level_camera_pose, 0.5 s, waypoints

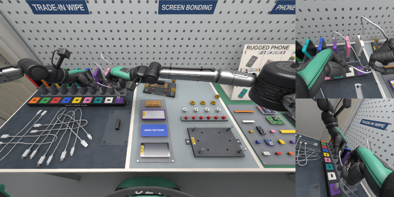R -166 335 377, -53 85 8, -73 -50 46, 0, tips 18 39 107, 19 51 108, 7 45 63, -10 43 56, -22 41 51. L -247 353 390, 57 82 -2, 17 -14 -97, 0, tips 16 -40 126, 17 -51 125, 7 -45 63, -10 -43 56, -22 -42 51. Base. Head 0 43. Camera 488, 0 74 67, 100 0 0
R459584344447585508427450546000t500500500i500500500m500500500r500500500l500500500 L438588348557582498517486403000t500500500i500500500m500500500r500500500l500500500 B500500500 E500500

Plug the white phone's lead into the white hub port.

R463598346448585508429452551000t500507496i501493496 L442599350558581491506484401000t500483494i503515495m500500501r500501500l501500500
